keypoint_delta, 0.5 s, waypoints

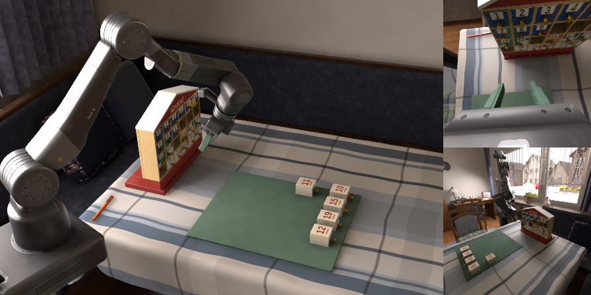R -89 932 1572, -44 88 20, 40 -1 92, 55. Base. Camera 1134, -2 52 85, 100 5 0

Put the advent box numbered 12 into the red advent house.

R629520390550522476549523477 B500500500
